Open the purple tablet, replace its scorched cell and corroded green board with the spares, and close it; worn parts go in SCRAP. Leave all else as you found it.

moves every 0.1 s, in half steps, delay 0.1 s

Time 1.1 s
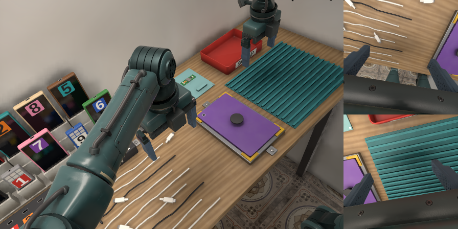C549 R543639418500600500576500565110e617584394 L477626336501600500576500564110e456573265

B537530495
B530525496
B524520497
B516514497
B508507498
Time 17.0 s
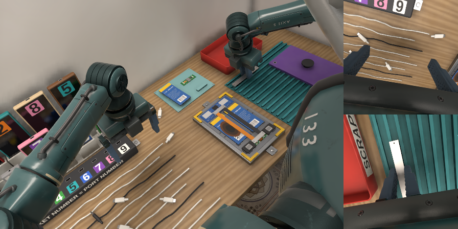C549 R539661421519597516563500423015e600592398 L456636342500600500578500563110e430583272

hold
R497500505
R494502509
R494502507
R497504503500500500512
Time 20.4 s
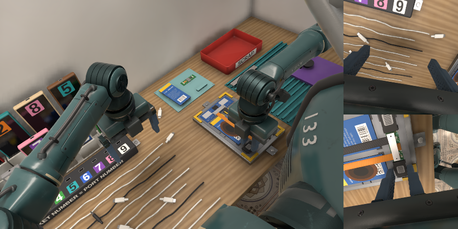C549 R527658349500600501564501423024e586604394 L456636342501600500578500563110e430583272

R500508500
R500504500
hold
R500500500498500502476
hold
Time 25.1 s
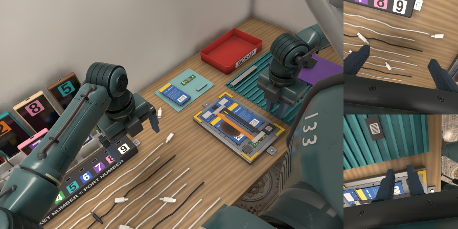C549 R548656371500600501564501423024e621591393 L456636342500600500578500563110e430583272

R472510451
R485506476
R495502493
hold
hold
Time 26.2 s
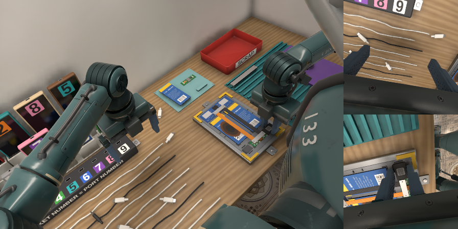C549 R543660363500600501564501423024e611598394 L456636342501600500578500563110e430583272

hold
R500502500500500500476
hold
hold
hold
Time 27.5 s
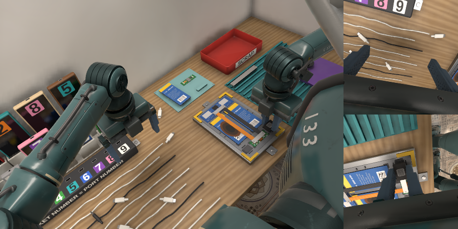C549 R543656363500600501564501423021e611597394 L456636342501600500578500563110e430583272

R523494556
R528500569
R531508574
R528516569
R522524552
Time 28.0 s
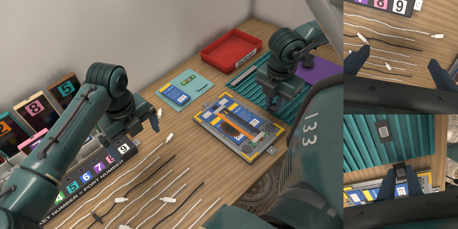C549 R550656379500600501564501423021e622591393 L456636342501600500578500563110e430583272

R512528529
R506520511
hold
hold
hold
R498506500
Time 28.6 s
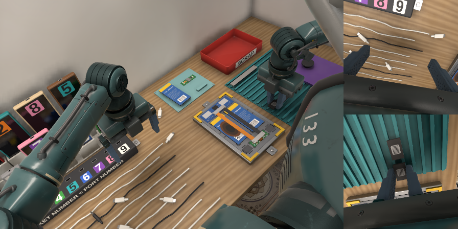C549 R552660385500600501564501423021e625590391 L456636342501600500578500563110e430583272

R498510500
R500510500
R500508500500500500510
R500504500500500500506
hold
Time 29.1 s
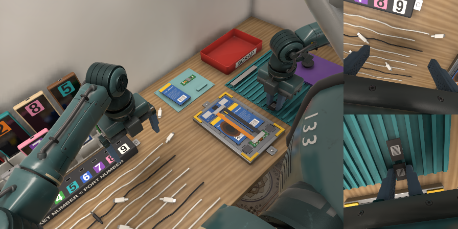C549 R552662384500600501564501423028e625591391 L456636342501600500578500563110e430583272

hold
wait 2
R500496500
R500492500500498500500
R498486498500486500500
R495480495500470500528
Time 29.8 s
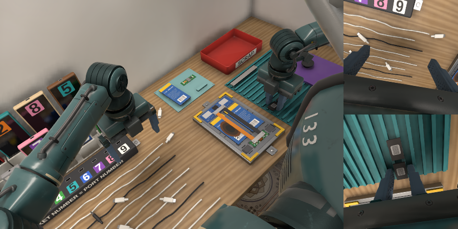C549 R552661384500600501567501425027e625591391 L456636342501600500578500563110e430583272

R491480486500462500500
R486484479500460500500
R485490472500460500500
R484492472500460500500e478498509
R484494472500460498500
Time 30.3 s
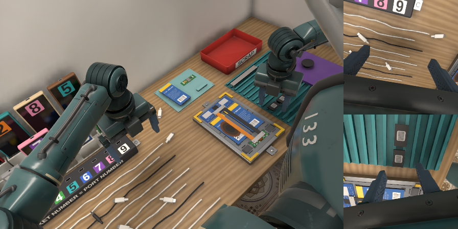C549 R549657380500600501587501450055e623590392 L456636342501600500578500563110e430583272

R482496471500460498500
R482500470500462500500
R482500471500462500500
R484500472500462500500
R484498472500460500500
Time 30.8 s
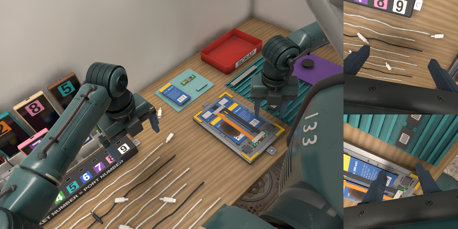C549 R544657372500600501599500487055e614592395 L456636342500600500578500563110e430583272

R482500470498460500500
R482500471498460500500
R482500471500462500500
R482500471500462500500
R482500470500460500500
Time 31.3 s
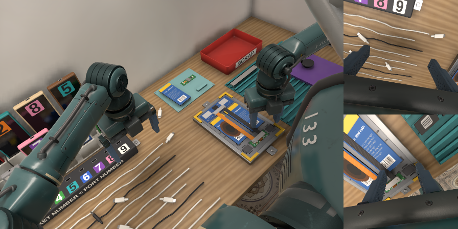C549 R540656365500600501598500519055e608594396 L456636342500600500578500563110e430583272

R484500472500460500500
R484502472500460500500
R483504474500462500500
R486506479500462500500
R493508486500464500500
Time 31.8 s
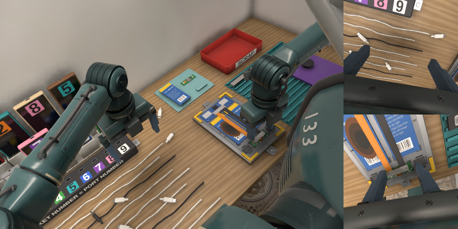C549 R535657358500600501585499552055e599595397 L456636342500600500578500563110e430583272

R497506493500476500500
hold
hold
hold
R500510500
R498518502
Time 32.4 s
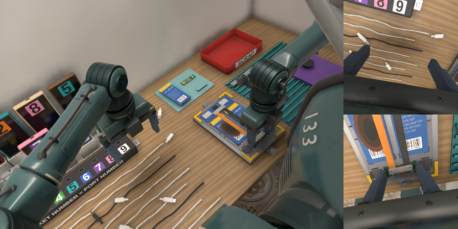C549 R534658356500600501577499564055e597596397 L456636342501600500578500563110e430583272

R498516502
R500508500
hold
R500502500498502502460
R500502500498500500460
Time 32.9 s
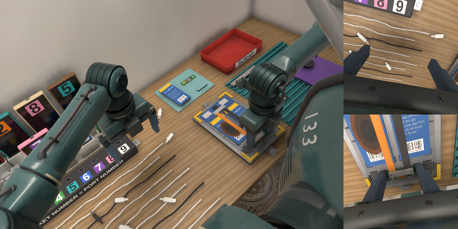C549 R534661357500600501577499564055e597597396 L456636342501600500578500563110e430583272

R500502500500500500460
R500502500500500500460
R500502500500500500490
R500502500500500500490
R500502500500500500490
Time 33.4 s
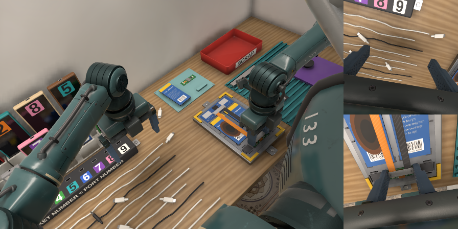C549 R534661357500600500577500563045e597597397 L456636342500600500578500563110e430583272

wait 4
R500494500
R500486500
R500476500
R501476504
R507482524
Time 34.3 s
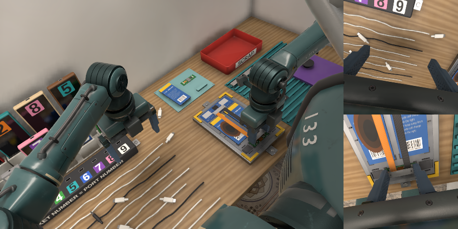C549 R534658357499600500577500563045e597596397 L456636342501600500578500563110e430583272

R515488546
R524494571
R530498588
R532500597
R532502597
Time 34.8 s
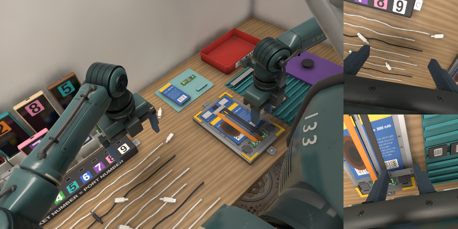C549 R540655373500600500577500563046e608590397 L456636342501600500578500563110e430583272

R532508597e545474491
R531514593
R522522568
R514528542
R508520520
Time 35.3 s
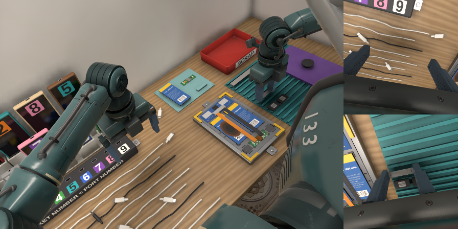C549 R547659394500600500577500563045e620585395 L456636342500600500578500563110e430583272

hold
hold
hold
hold
R498508500
R498514500
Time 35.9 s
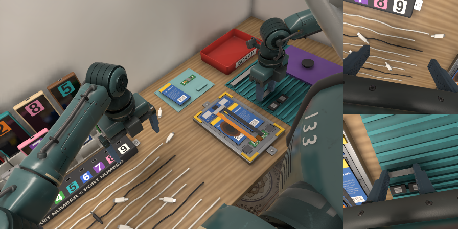C549 R548661396500600500577500563045e620586394 L456636342501600500578500563110e430583272

R498512500
R500506502500502500510
R500504502
hold
hold
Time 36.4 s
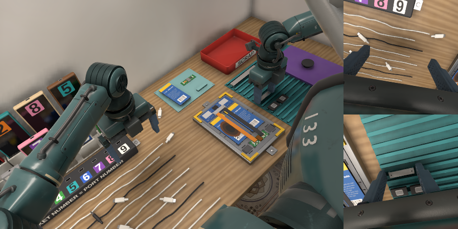C549 R547663396500600500578500563055e619587394 L456636342501600500578500563110e430583272

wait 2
R502494502503500503500
R498484500507500506500
R478472495509498508500
R455470488509498508500
R430476481509500508500
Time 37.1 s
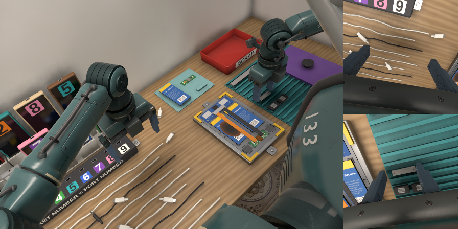C549 R545659395496600505578500563055e620586394 L456636342500600500578500563110e430583272

R419488478509500506500
R412496479509500508500
R411500477509500508500
R413500477509500508500
R413500477509500508500
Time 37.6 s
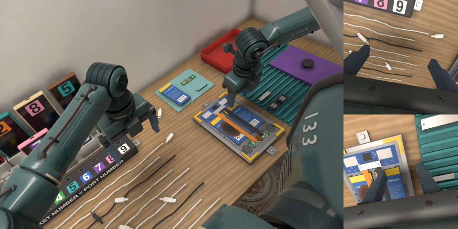C549 R523656390490599513578500563055e604590398 L456636342500600500578500563110e430583272

R430502483510500508500
R452504488509500506500
R477504493505500503500
hold
R500502500
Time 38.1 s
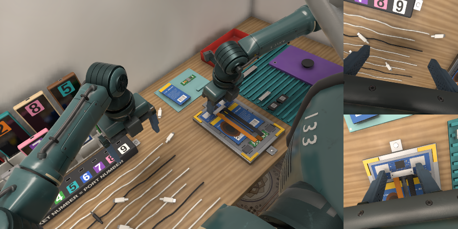C549 R510657386485597519578499563055e589593398 L456636342500600500578500563110e430583272

hold
R500500500
hold
R500504500
R500514500
R500520500500498500500
R500514500
R500506500
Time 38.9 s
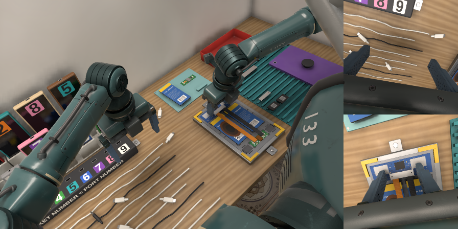C549 R510659386485597519577499563055e589594397 L456636342501600500578500563110e430583272

hold
R500502500500500500460
R500502500500500500460
R500502500500500500460
R500502500500500500490
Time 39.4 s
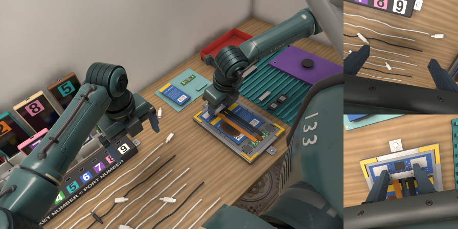C549 R510660386485597519577500564046e589594397 L456636342500600500578500563110e430583272

R500502500500500500490
R500502500500500500490
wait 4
R500494500
R500486500
R500476500
R503472503
R521482517
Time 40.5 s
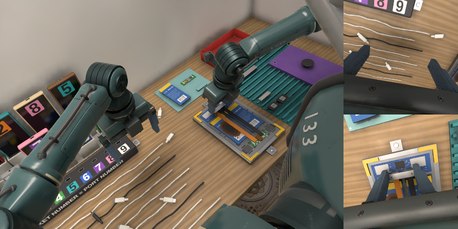C549 R510657386484597519577500564045e589593398 L456636342500600500578500563110e430583272

R543488536
R568494554
R585500563
R594506569
R590512568
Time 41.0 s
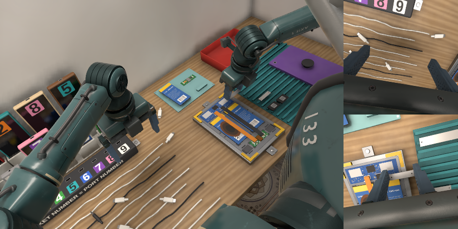C549 R525655398484597519577500564045e604589398 L456636342501600500578500563110e430583272

R569524552
R542532532
R519522514
hold
hold
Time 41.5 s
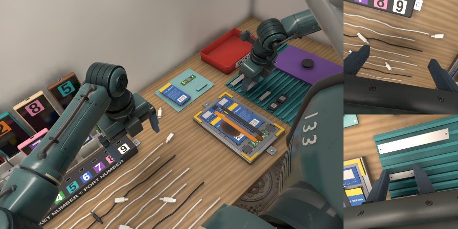C549 R538660408485597519577500564045e619587394 L456636342501600500578500563110e430583272

hold
hold
R498506500
R498512500
R500512500
R500508500502500500511
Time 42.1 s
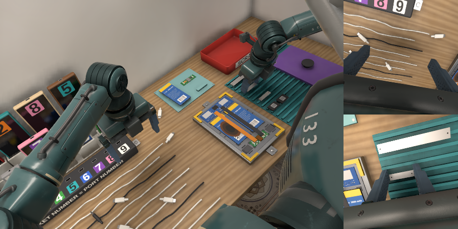C549 R538662407485597519577500564045e618588395 L456636342501600500578500563110e430583272

hold
R500504500500500500500
hold
hold
hold
R497494497493500494500
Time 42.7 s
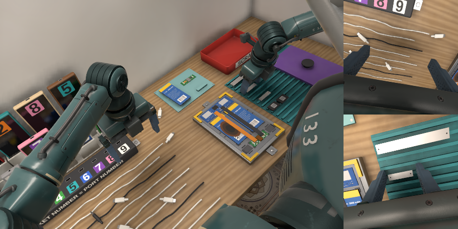C549 R538662408485597520577499564056e619588394 L456636342500600500578500563110e430583272

R495484493488500491500
R493474476486500489500e475484511
R494472450485500486500e473488511
R489480426485500486500e467498509
R487490409485500486464
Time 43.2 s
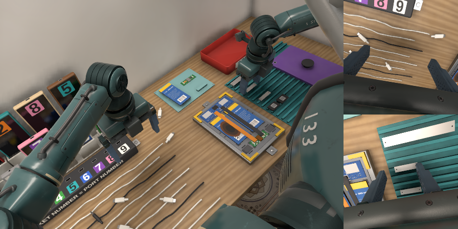C549 R537657400493599509577500564056e613586397 L456636342500600500578500563110e430583272

R486498405484500488500
R486500403484500488500
R486500405484500488500
R486500403485500486500
R486500405485500486500
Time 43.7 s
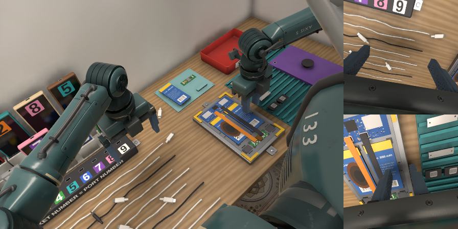C549 R533656378503600496577500564029e603589398 L456636342500600500578500563110e430583272

R485500407484500488500
R488502424484500488500
R493506447486502489500
R495504474491502492500
R498502491497500497500
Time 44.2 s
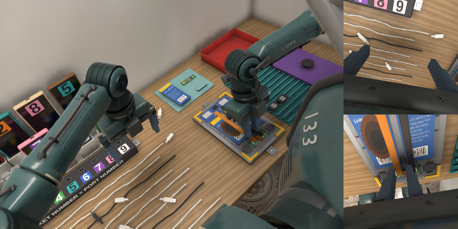C549 R530657357514598483577500563020e590594397 L456636342501600500578500563110e430583272

hold
hold
hold
R500508500
R500516500
R500516500
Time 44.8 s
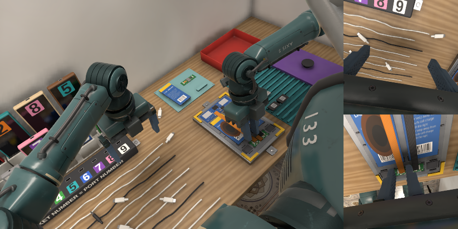C549 R530658356515597482577500563020e589595397 L456636342501600500578500563110e430583272

R500510500
hold
hold
R500500500500500500488
hold
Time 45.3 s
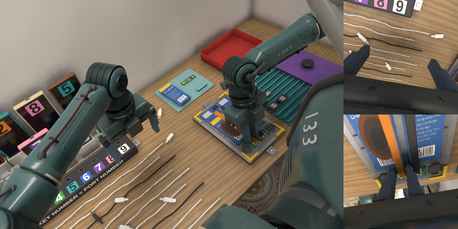C549 R530660356515597482577500563020e589596397 L456636342501600500578500563110e430583272

hold
R500500500
hold
R500500500500500502497
R500500500500500500497
R500500500500500500504
hold
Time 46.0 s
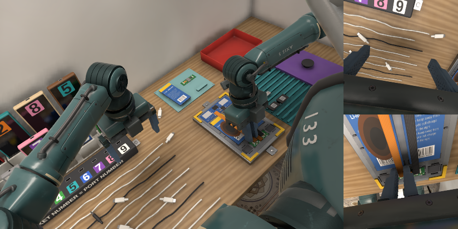C549 R530660356515597482577500564011e589596397 L456636342501600500578500563110e430583272

hold
hold
R500494500
R500486500
R500478500
R503478503
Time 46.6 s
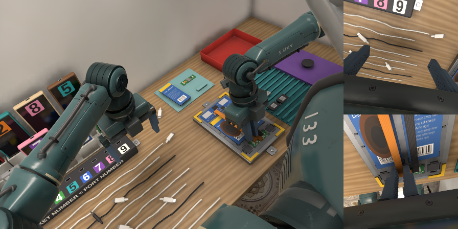C549 R530658356515597482577500564011e589596397 L456636342501600500578500563110e430583272

R517482518
R536488534
R555494551
R570498564
R575500571
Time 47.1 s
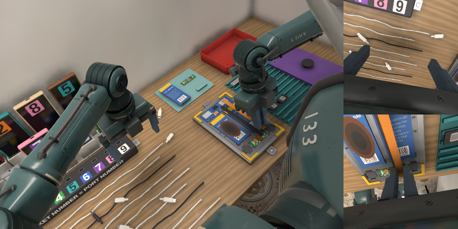C549 R538655364515597481577500563011e598592398 L456636342501600500578500563110e430583272

R577502572
R575502571
R577500572
R577500572
R577502570
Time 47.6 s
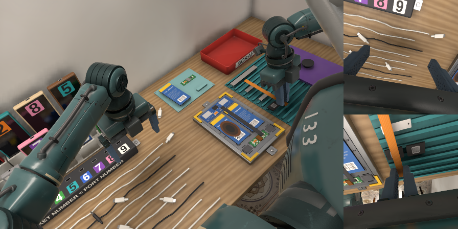C549 R559655383515597481577501564011e622586394 L456636342501600500578500563110e430583272

R575508571
R572514567
R555522551
R534526532
R515520516
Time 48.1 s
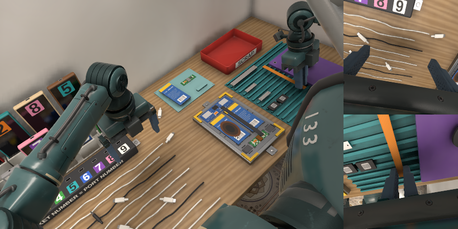C549 R576658398515597481577501564011e635582387 L456636342501600500578500563110e430583272

R505508505
hold
hold
hold
R500508500
R500514498
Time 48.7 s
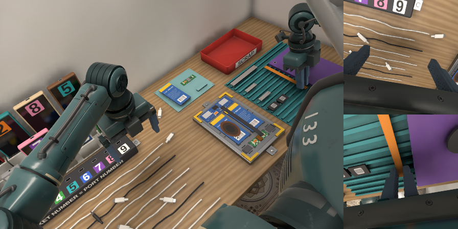C549 R577660400515597481577500564011e635582387 L456636342501600500578500563110e430583272

R500514498
R498508500500502500510
R500504500500502500509
R500504500
hold
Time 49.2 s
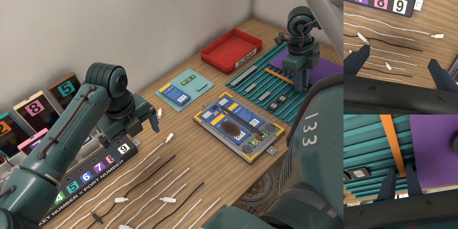C549 R577662399515597481578500563020e635583387 L456636342501600500578500563110e430583272

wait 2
R503494503
R498482498
R478472479e495492505
R457472460e481492514
R437482441e465506521
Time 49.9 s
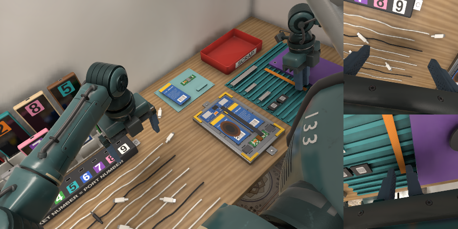C549 R575659398515597481578500563020e635582387 L456636342500600500578500563110e430583272

R427492431e449516526
R424500426
R423500428
R423500428
R422500426
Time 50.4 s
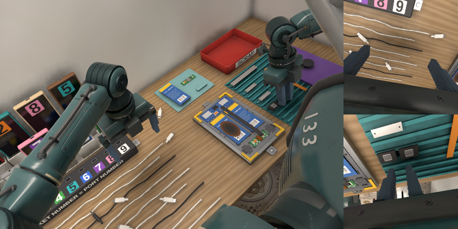C549 R555657379515597482578500563020e617587395 L456636342500600500578500563110e430583272

R424500426
R427500431
R440502444
R455504460500498502500
R478504479
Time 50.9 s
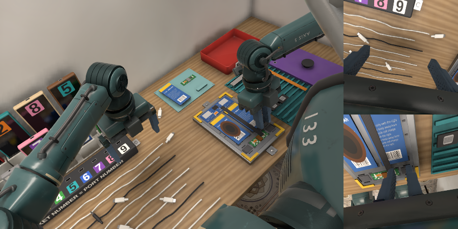C549 R538657363515597482578500563020e600592398 L456636342500600500578500563110e430583272

R493502492500500500500
hold
hold
R500508502
R500516502
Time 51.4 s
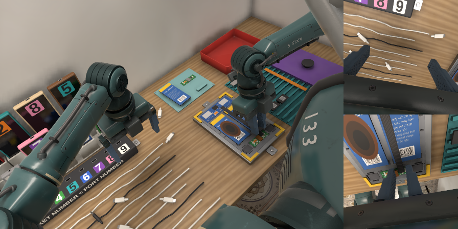C549 R535657361515597482577500563020e596594398 L456636342501600500578500563110e430583272

R500516500
R500510500
hold
hold
R500500500500500500488
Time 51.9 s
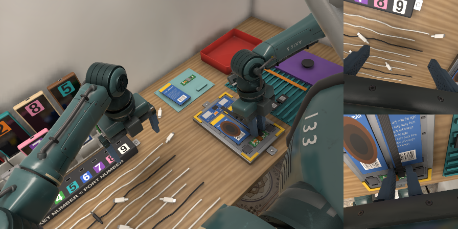C549 R535660361515597482577500563020e596595397 L456636342501600500578500563110e430583272

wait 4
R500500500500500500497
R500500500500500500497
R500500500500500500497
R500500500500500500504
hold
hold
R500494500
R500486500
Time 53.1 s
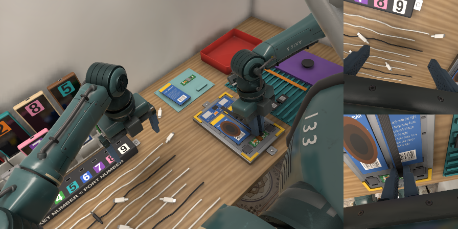C549 R535660361515597482577500563011e596595397 L456636342501600500578500563110e430583272

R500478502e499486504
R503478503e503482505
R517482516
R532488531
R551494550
